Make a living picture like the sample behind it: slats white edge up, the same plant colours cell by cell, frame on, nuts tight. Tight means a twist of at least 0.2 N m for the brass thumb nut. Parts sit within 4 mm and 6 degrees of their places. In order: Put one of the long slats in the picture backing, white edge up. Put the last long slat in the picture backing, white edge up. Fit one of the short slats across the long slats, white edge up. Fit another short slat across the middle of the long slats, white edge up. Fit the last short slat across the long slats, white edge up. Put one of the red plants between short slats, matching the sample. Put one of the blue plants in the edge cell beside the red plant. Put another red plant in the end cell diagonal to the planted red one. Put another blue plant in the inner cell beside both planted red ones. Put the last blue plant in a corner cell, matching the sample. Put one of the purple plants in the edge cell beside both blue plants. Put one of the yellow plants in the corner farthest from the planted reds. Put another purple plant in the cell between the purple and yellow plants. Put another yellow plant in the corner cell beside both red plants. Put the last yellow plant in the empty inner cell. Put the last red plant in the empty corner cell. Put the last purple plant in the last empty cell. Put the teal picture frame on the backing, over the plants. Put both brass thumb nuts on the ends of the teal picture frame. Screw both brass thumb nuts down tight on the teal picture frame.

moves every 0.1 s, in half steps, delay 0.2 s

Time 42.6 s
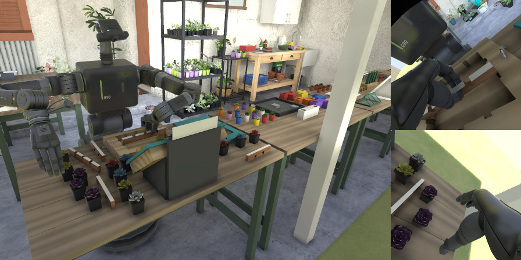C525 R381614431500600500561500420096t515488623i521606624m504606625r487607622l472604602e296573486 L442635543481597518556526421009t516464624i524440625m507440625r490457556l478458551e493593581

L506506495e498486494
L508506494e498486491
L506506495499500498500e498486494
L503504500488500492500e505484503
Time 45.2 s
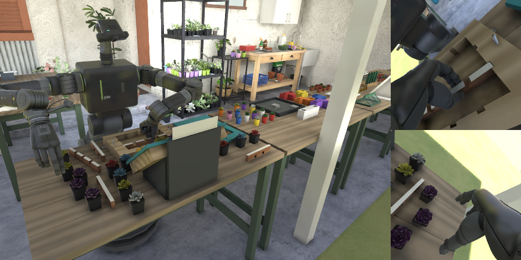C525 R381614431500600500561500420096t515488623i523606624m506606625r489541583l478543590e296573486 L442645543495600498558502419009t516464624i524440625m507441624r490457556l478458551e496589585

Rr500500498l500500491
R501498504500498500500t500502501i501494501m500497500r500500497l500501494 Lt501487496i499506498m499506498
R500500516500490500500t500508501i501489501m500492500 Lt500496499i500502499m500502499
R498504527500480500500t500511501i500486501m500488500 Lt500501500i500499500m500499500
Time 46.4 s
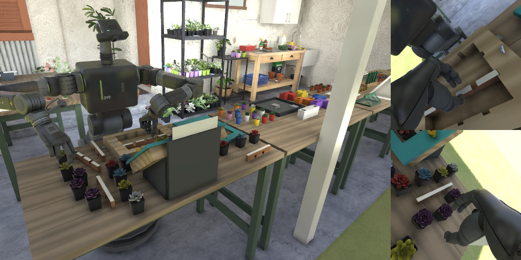C525 R380618445500600500588500453046t515515625i524574626m506578625r490540566l479539559e289576490 L442635543495600498565502424022t516472624i524434625m507434624r490460558l478459552e497586586

R499512547500462500500t500503500i500497500m500495500 L560462508500460500500r500500502l500500504e525478560
R499512547502462499500t500504500 L572474509501460502500r500500502e523488561
R499510547502460499500t500503499i500497499m500497499 L580480510500460500500r500500502l501500502
R499512547500460500500t501511497i499494498m500495498r500500498l500500498 L583484511502460499500r500500502l501500501
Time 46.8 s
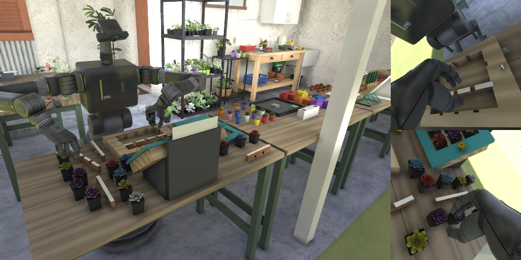C525 R380621454500600499598500478029t515524625i524567626m507569625r490540566l479539559e287577491 L451625544497600498583501444024t515473624i524434625m507433626r490460563l478461558e501579596

R498510545500462500500t500502500i500499500m500499500r500500499l501500500 L584486509502460499500r500500502
R496512547500462500500i500502501m500501501l500500501 L587488510502460499500r500500502
R499512547501462502500r500500501 L588490511500462497500e508492552
R499510547500460500500i500502500e506496495 L588490511500460497500e506490549
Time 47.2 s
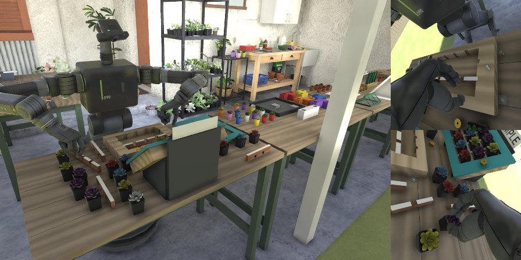C525 R380624464500600500600500509022t515529624i524565625m507566625r490540565l479539559e286578492 L470622545498600498596502473024t515473624i524434625m507433626r490460565l479461559e506578611

R499512547500460500500t500499500 L588488511500460500500e504492540
R498510545500462500500 L587488510500460500500
R499512547501462502500 L587488510502460499500
R498512545500462500500 L587490510502462499500
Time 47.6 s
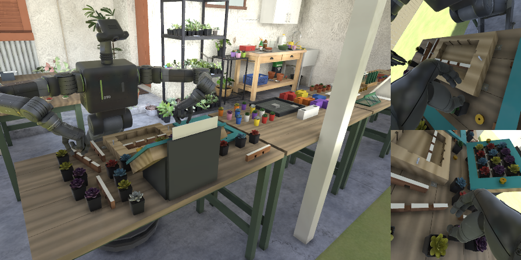C525 R380626472500600500594500533024t515527624i524567625m507567625r490540566l478539560e287578492 L486620547498600498600501497024t515473624i524434625m507433626r490460566l479461559e507577618

R498512545500462500500 L587488510502462499500
R498512545500462500500 L586488511500460497500
R496512547500460500500 L586488511500460497500e500492516
R498510545500462500500 L586488511500462500500e499490511
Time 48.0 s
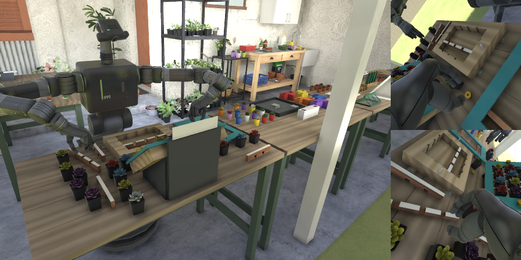C525 R380629481500600500582500557025t515527624i524567625m507567625r490540566l478539560e288579490 L504618548499600499597501524024t515473624i524434625m507433626r490460566l479461559e507577623

R497510541500466500500 L587488510500462500500e500490500
R498508532501472502500 L589488508502460499500
R498504520500484500500 L586486508502460499500
L582488509502462499500
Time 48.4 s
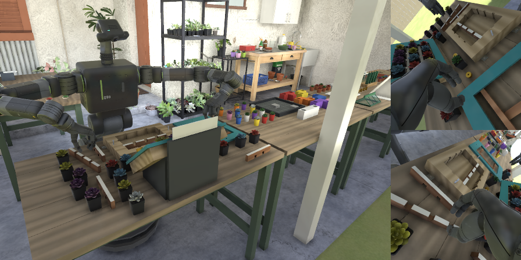C525 R379632490500600500564500577025t515527624i524567625m507567625r490540566l478539560e292580488 L524616550500600499585501553024t515473624i524434625m507433626r490460566l479461559e507575625

L570490508500466500500
L559492507500466500500
L534494504500446497500
L512496503500420497500e499496585
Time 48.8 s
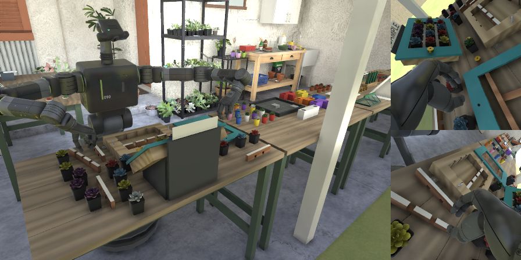C525 R379632491500600500562500579025t515527624i524567625m507567625r490540566l478539560e292580488 L538614552499600500571501571024t515473624i524434625m507433626r490460566l479461559e507574622

L500496503499404498500e492494606
L495496504497400500500
L494496499497402500500
R500500500 L494498499500406500500
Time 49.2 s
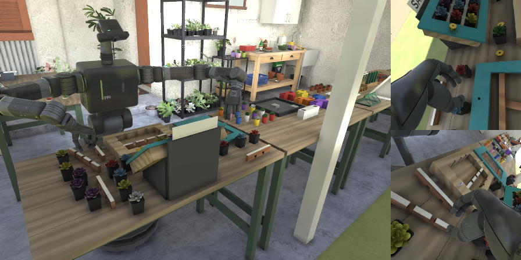C525 R379632491500600500562500579025t515527624i524567625m507567625r490540566l478539560e292580488 L542614552500600500523500597024t515473624i524434625m507433626r490460566l479461559e506574634

L496498498500408500500
L497496500498408501500
L500496500497432500500
L500496500
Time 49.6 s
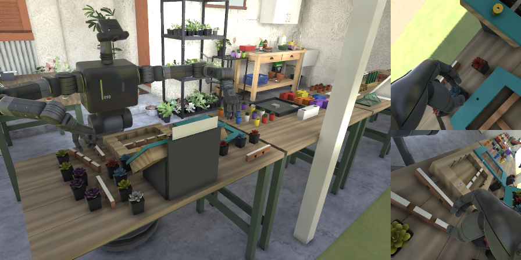C525 R379632491500600500562500578025t515527624i524567625m507567625r490540566l478539560e293580488 L541614552500600500452500588024t515473624i524434625m507433626r490460566l479461559e504573647

R498498501 L498498501500492500500
hold
hold
hold
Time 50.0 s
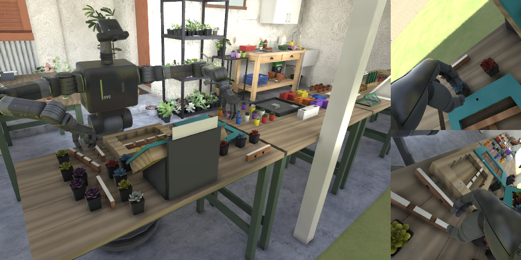C525 R379632491500600500562500578025t515527624i524567625m507567625r490540566l478539560e293580488 L541614552500600499440501580024t515473624i524434625m507433626r490460566l479461559e503573647

hold
R497500500 L497498500
L496498498
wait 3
R497518500
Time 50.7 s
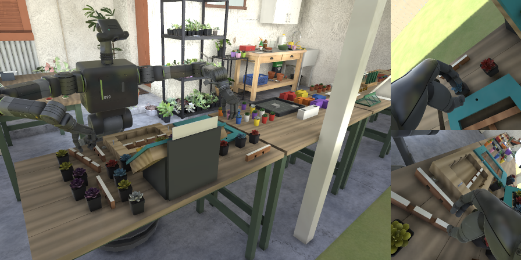C525 R379632491500600500562500578025t515527624i524567625m507567625r490540566l478539560e292580488 L541614552500600499440500580024t515473624i524434625m507433626r490460566l479461559e504573647

R497538500
R496554501 L498498501
R497554500
R498550501
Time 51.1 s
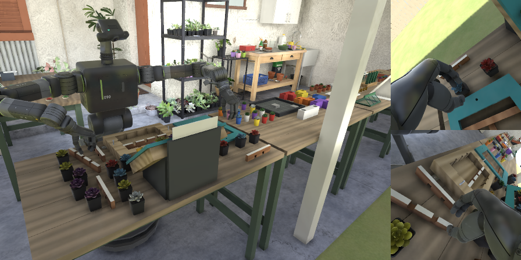C525 R379637491500600500562500578025t515527624i524567625m507567625r490540566l478539560e293582488 L541614552500600499440500580024t515473624i524434625m507433626r490460566l479461559e504573647

R498538501500498500500
R498520501
R498506501500500500500
hold
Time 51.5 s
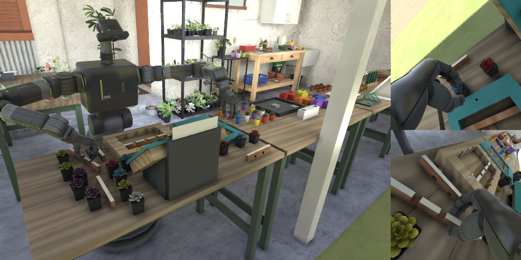C525 R379646491500600500562500579025t515527624i524567625m507567625r490540566l478539560e293584487 L541614552500600500440500580024t515473624i524434625m507433626r490460566l479461559e504573647

hold
Rt500505500i500496500m500495500 L519508485498500497500e505494483
Re502494499 L545520467493498495500e509496467
Rt500505500i500496500m500495500 L567532449491498492500e512500447
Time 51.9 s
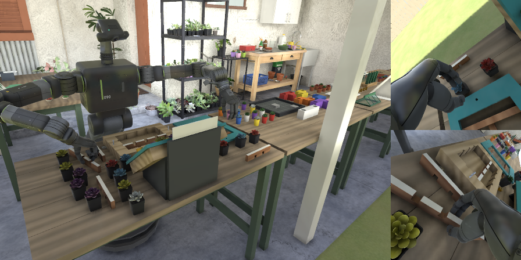C525 R379647491500600500562500579023t515528624i524566625m507566625r490540566l478539560e293584487 L542614551501600499440501580024t515473624i524434625m507433626r490460566l479461559e504572646

Rt500504500i500495500m500495500 L579538439488498492500
R500498500t500504500m500495500 L584540433487498490500
Rt500504500i500495500m500494500 L586542434486496488500
Rt500499500i500495500m500500499 L584540433486496488500
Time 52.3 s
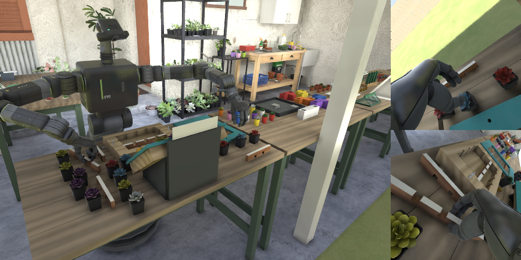C525 R379647491500600500562500579013t515533624i524561625m507560626r490540566l478539560e294583487 L555621541505600493439509579024t515473624i524434625m507433626r490460566l479461559e506573637

Rt500507498i499497499m499496498r500500499l501500499 L584540435487498487500
Rt501514495i499495498m499494497r500500497l501500497 L572534443488498489500
R497496500t502521492i498493496m499491496 L558526457490498490500
R498478501502496499500t502519493r500500497l501500497 L533514477
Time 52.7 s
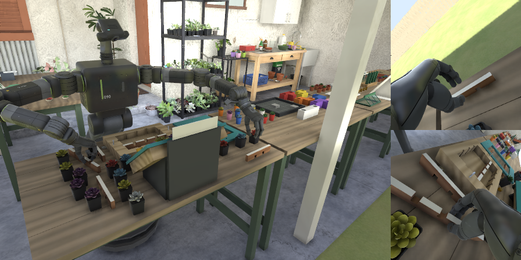C525 R379647491500600500562500579010t515533624i523558625m506558625r490540565l479539559e294583487 L574630526513598484439521576024t515473624i524434625m507433626r490460566l479461559e506581614

R498454501502490499500i499491497m500491496r500500497l500500498
R500426503503480498500t501517494r500500497l500500498 L501498502
R503410507503472498500r500500497l500500498
R517418522505466496500
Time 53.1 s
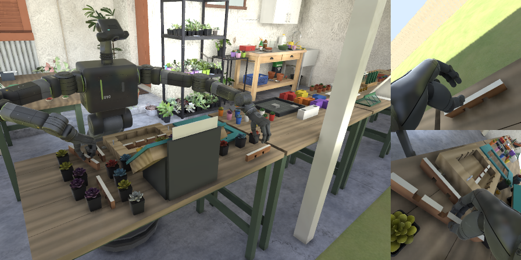C525 R379639491501600501556498583009t516535624i524559625m507558625r490540561l479539556e294582487 L579632522515597481439524575024t515473624i524434625m507433626r490460566l479461559e505584607

R532438541506462498500r500501497l500501498
R547460559509460498500
R556474570507460499500e582494465
R564486580507462499500r499501499l500501498e596496467
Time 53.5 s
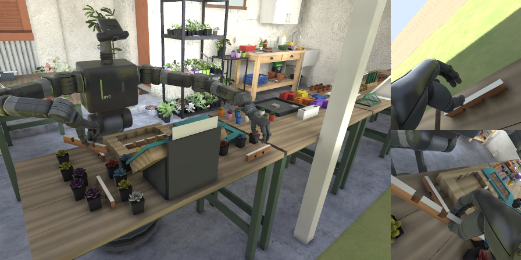C525 R385626498502600506533494594009t516535624i524559625m507558625r491540558l479540553e303580482 L579632522515597481439524575024t515473624i524434625m507433626r490460566l479461559e505584607

R567494584507462499500e607500471
R570498588509462498500e615506477
R570500588509462498500r500501499l500501499e624510485
R571498586507462499500e626510494
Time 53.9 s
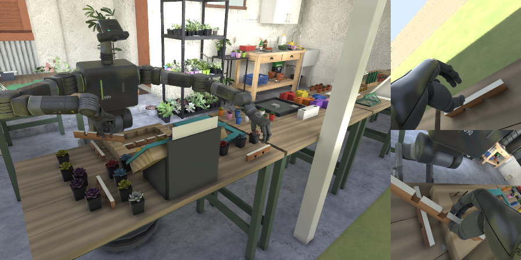C525 R397625512500599510510490599009t516535624i524559625m507558625r490541557l478541551e318579477 L579632522515597481439524575024t515473624i524434625m507433626r490460566l479461559e505584608

R570498588507462499500e633510506
R570498588507462499500e637510518
R570498588508462501500e636510529
R569500586508462501500e633512542
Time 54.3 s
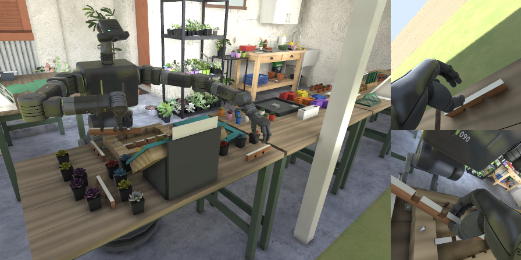C525 R411625530497599515483484597009t516535624i524559625m507558625r490542556l478542551e344581476 L579632522515597481439524575024t515473624i524434625m507433626r490460566l479461559e505584608

R567502584507462502500e633512555
R564508580506462501500e624514565
R556518570506464501500e609518569
R536532548506468501500e579524557
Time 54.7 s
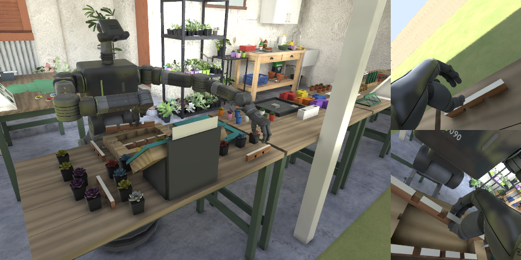C525 R427626549490598519456479587009t516535624i524558625m507558625r490542556l478542551e378584487 L579632522515597481439524575024t515473624i524434625m507433626r490460566l479461559e505584608

R515542522504476502500e546528538
R501530504
hold
hold
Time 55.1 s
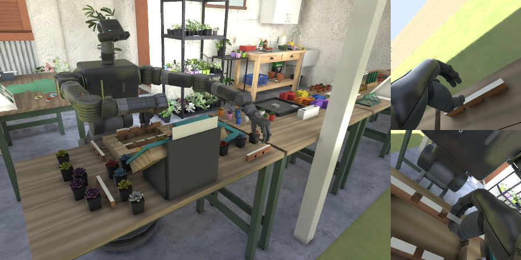C525 R432633556485597520442475577009t516535624i524558625m507558625r490542556l478542551e389588495 L579632522515597481439524575024t515473624i524434625m507433626r490460566l479461559e505584608

L496496501
hold
R499500498501498502500
R499508496504498505500
R496512495502498506500
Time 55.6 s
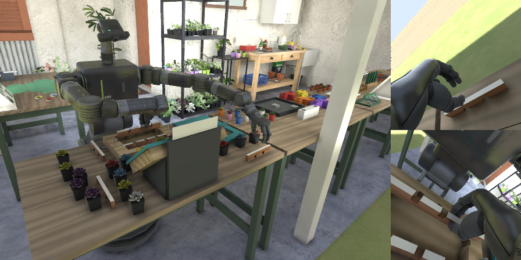C525 R432633556485597520442476577009t516535624i524558625m507558625r490542556l478542551e389588495 L579632522515597481439524575024t515473624i524434625m507433626r490460566l479461559e505584608

R496512498
R497508500
R497510500
R500508497t502517494i498490496r500501499
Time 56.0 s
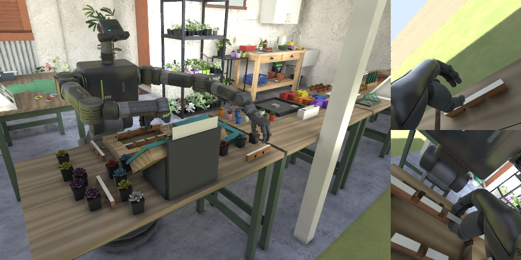C525 R432635555482596521441473576009t516535624i524558625m507558625r490542556l478542551e389590496 L579632522515597481439524575024t515473624i524434625m507433626r490460566l479461559e505584608

R502506493
R504504492
R505504491
R502504496495500497500
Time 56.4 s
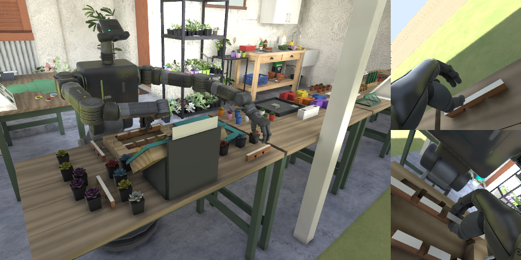C525 R433636555482596521441473576009t516535624i524558625m507558625r490543556l478542551e390591497 L579632522515597481439524575024t515473624i524434625m507433626r490460566l479461559e505584608

R495502504484500487500
R491500507477500480500e494464489
R487502510473500478500
R489502509478500482500
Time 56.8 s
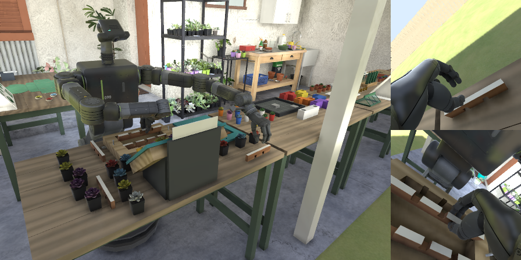C525 R433638554487598514440481578009t516534624i524558625m507558625r490543556l478542551e389588496 L579632522515597481439524575024t515473624i524434625m507433626r490460566l479461559e505584608

hold
hold
hold
R498512501 L496516501
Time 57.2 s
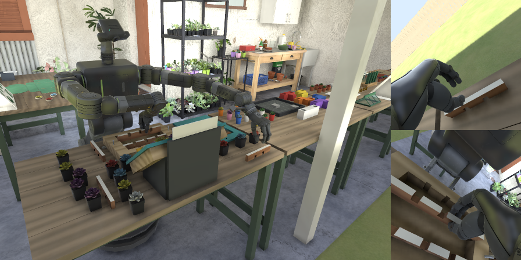C525 R432638555497600502439496579009t516534624i524558625m507558625r490543556l478542551e388584495 L579632522515597481439524575024t515473624i524434625m507433626r490460566l479461559e505584607

R497524502498500501500 L494536502
R497532502 L494554502e495522491
R497528500 L497554500499498498500
R497518500 L497546500
